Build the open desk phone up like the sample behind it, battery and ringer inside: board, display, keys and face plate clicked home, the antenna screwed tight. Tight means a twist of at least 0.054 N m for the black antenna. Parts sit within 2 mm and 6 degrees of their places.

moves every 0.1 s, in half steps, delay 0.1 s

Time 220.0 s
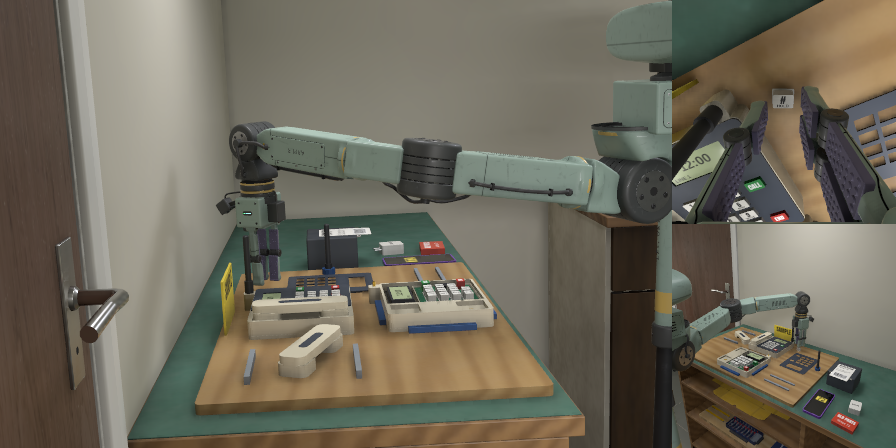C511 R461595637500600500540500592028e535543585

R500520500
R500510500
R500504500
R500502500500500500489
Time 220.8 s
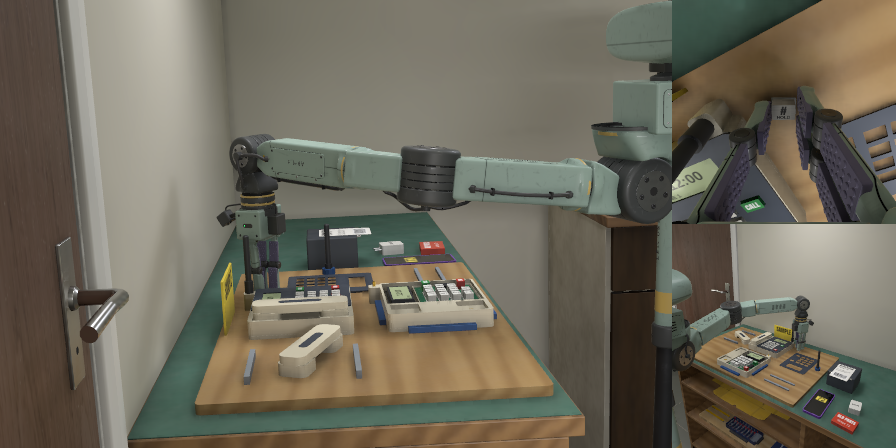C511 R461599637500600500541500591020e534545585

R500500500500500500496
hold
hold
R500492500
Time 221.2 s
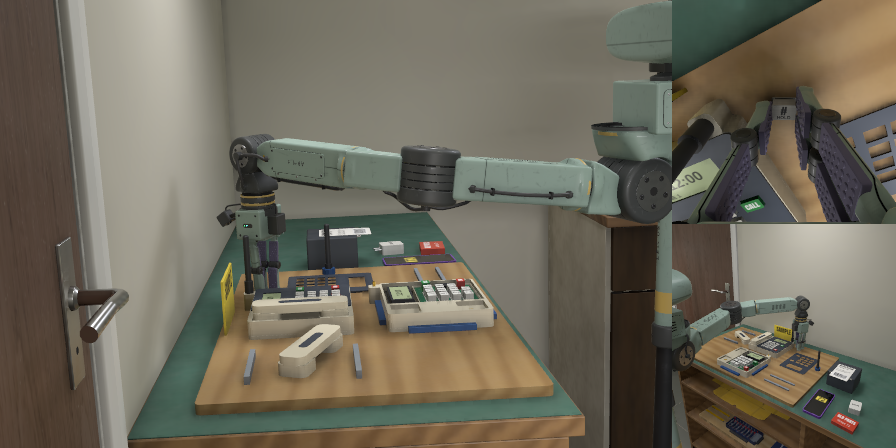C511 R461599637500600500541500591020e534545585

R503482499
R512460497500496500500
R528444492500492500500
R566440483500488500500
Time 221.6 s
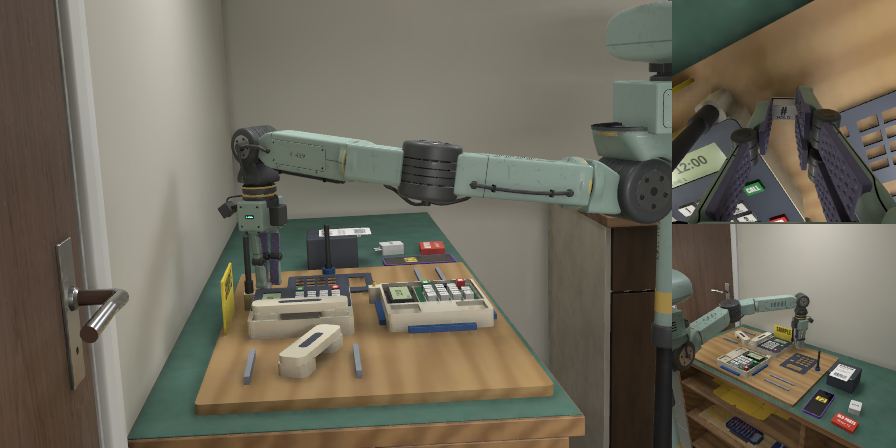C511 R463594637500600500539500592020e535543584

R601452475500486500500
R621470470501484498500
R630484469500482496500
R632496470500480496500e555494413
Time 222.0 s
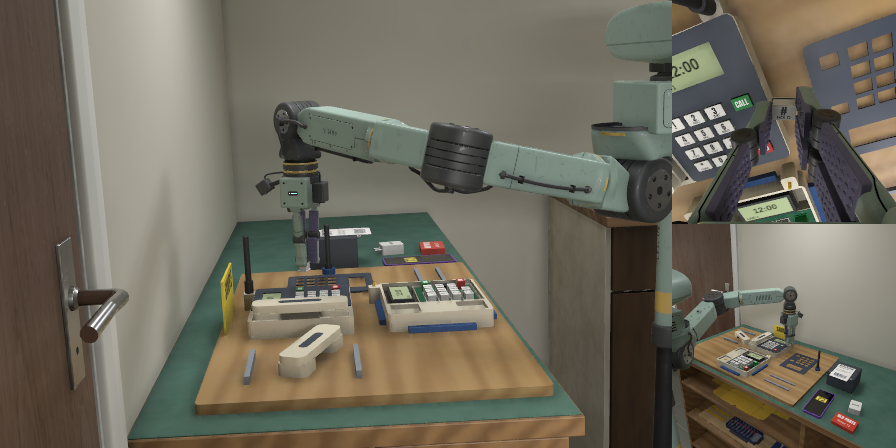C511 R484585631498600500529500596020e543536567

R635500469499480497500
R630500469502480496500
R631500468502480496500
R631502468500480496500
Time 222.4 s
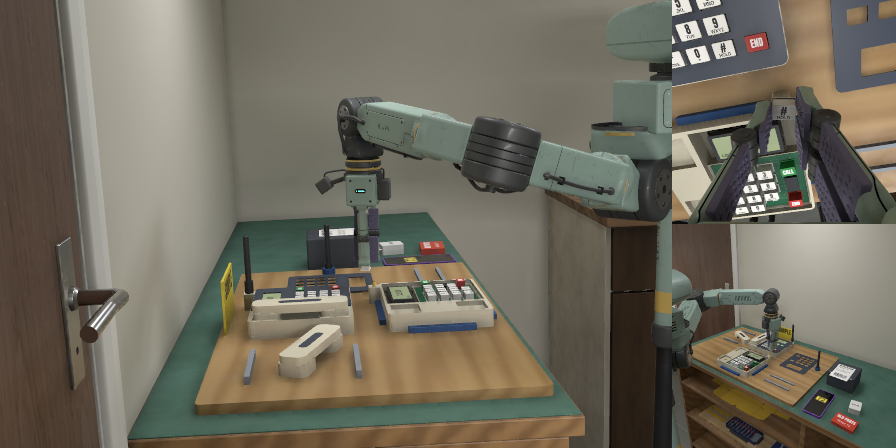C511 R512585625498600500515500599020e556534548

R633502468500482496500
R630506469500484496500
R622512472499484497500e568504451
R592520480499488497500
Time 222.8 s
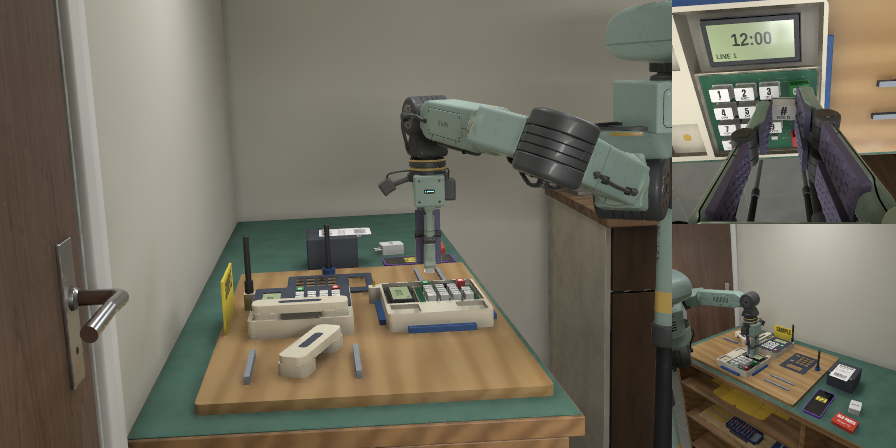C511 R540586617499600500502500600020e572532535

R560524487502492496500
R529516494
hold
hold
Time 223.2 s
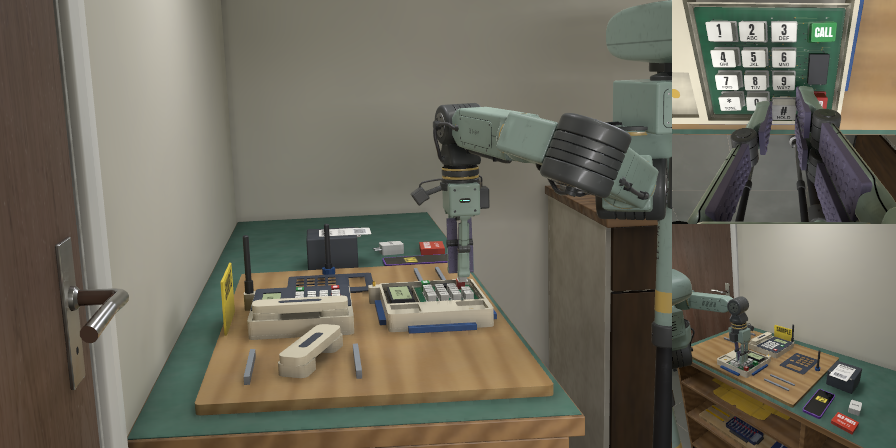C511 R551589615500600500497500600020e580534529

hold
R500510500
R500518500
R500518500
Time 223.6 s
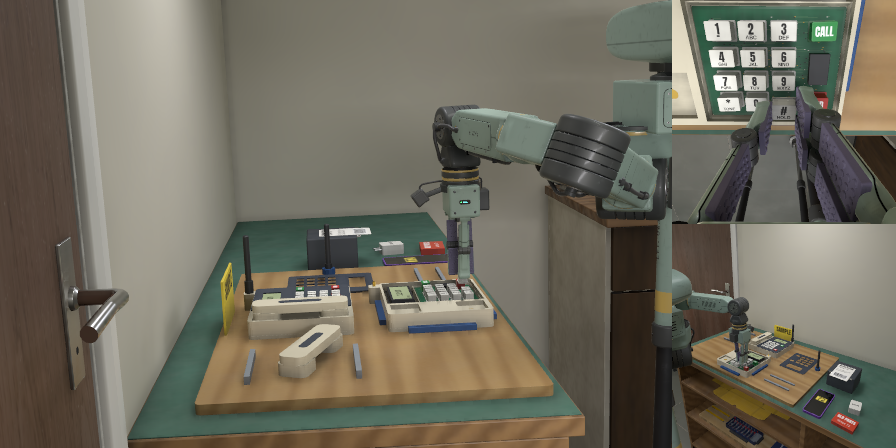C511 R551590615500600500497500600020e580534529

R500512500
R500508500
R500508500
hold
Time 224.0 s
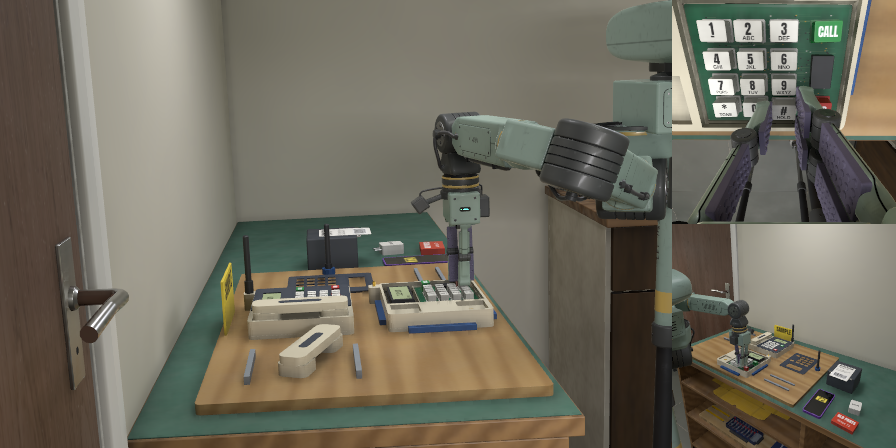C511 R551593615500600500497500600020e580536529

hold
hold
R500500500500500500510
R500500500500500500504
hold
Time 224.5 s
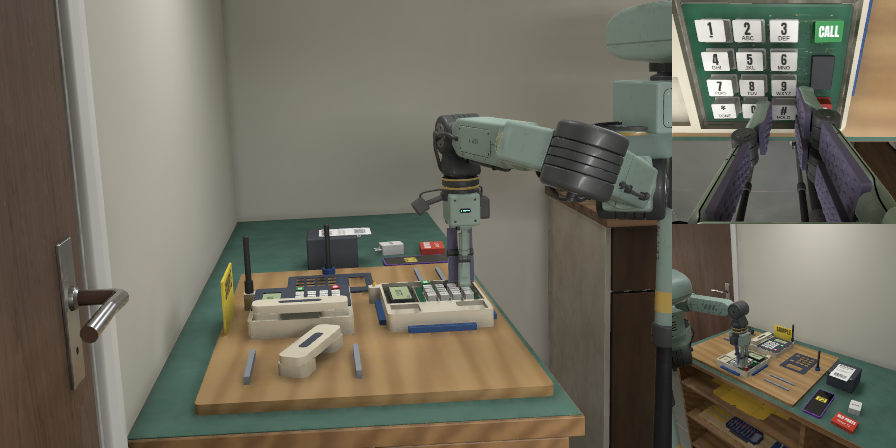C511 R551593615500600500497500600020e580536529

hold
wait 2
R500498500
R500494500500500500476
hold
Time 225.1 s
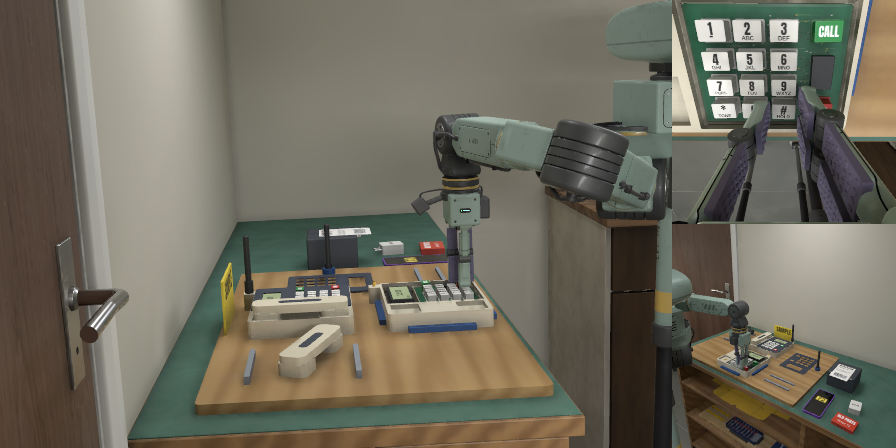C511 R551593615500600500497500600024e580536529

hold
hold
hold
hold
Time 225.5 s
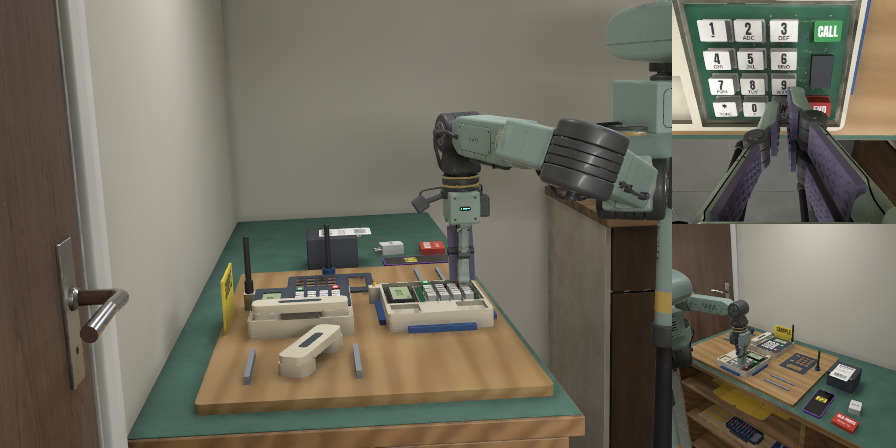C511 R551593615500600500497500600001e580535529

hold
R500504500
R500508500
R500510500
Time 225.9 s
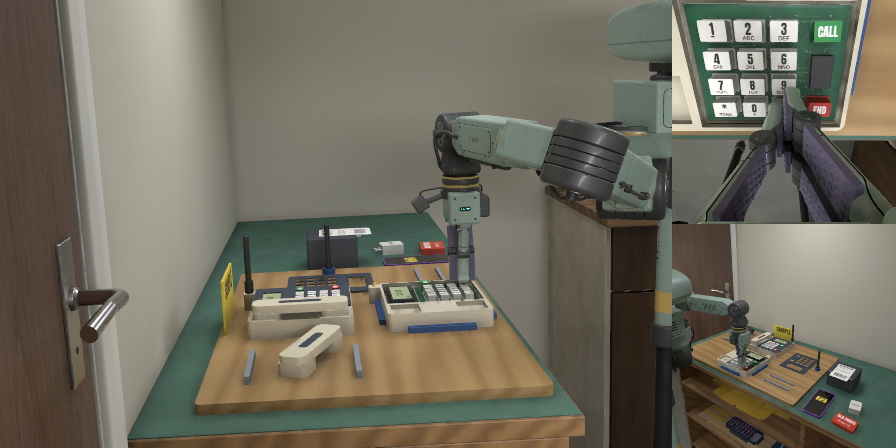C511 R551593615500600500497500600000e580535529

R500508500
R500508500
R500510500
R500512500
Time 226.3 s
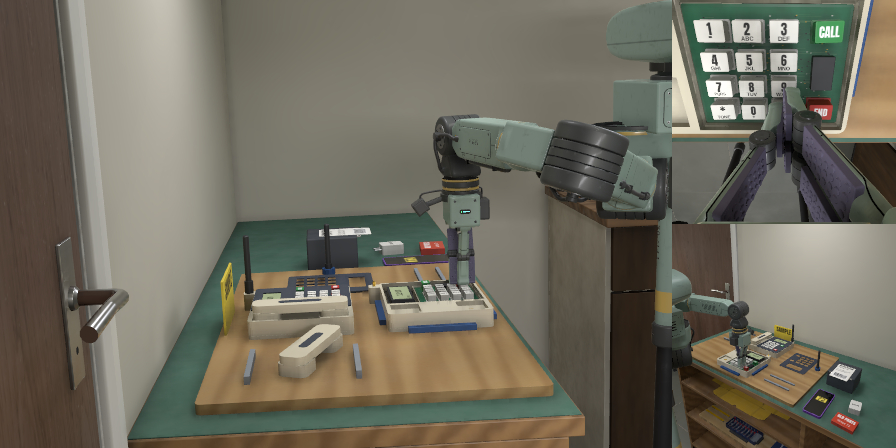C511 R551594615500600500497500600000e579536529

hold
R500510500498500499500
hold
hold
R500500500
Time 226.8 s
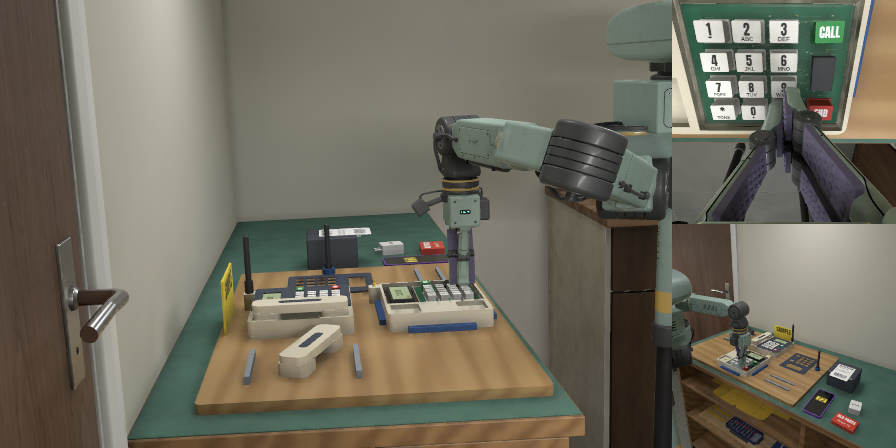C511 R551594615500600500497500600000e579536529

R499492502500504500520
R483478516500518500500
R465470536500536500500
R442476561500558500500
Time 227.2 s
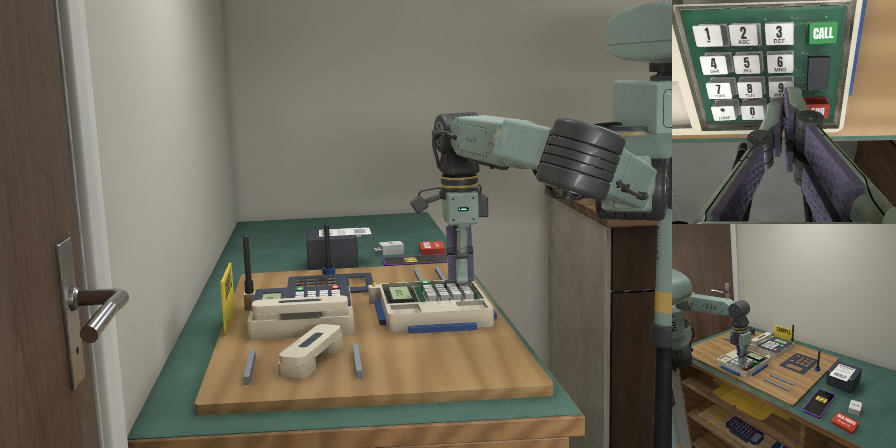C511 R549591617500600500506500600008e574535533

R427486578500578500500
R421492586500588500500
R422498584500590500500e409528583
R423502581501590503500
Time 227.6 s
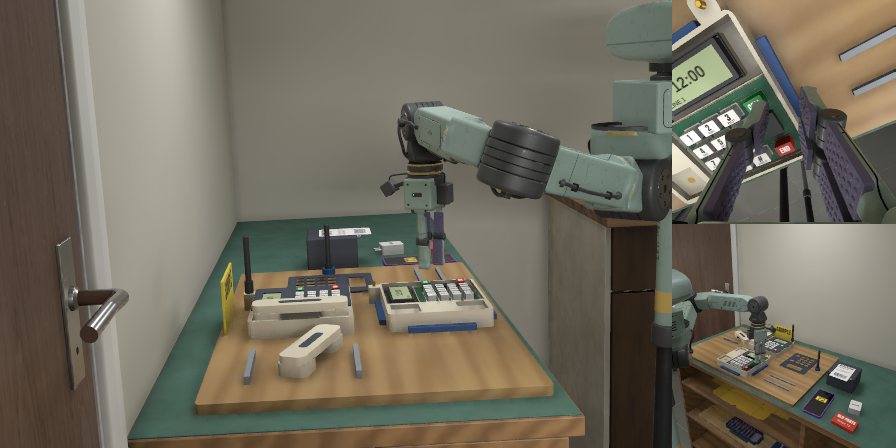C511 R533588634501600500559500580026e554538550

R421504582501592503500
R420508584501590503500
R423512581501582503500
R441520563502560501500
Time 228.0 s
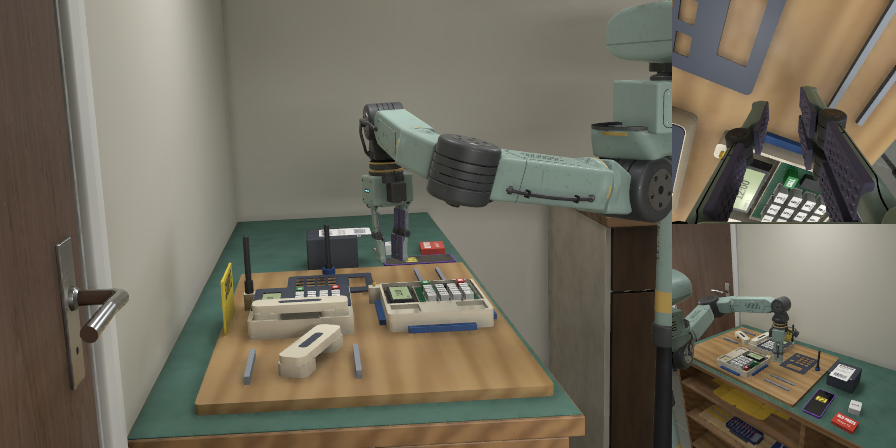C511 R519589649501600500594500535026e543541564

R460524541501540503500
R481518517501520503500
hold
hold
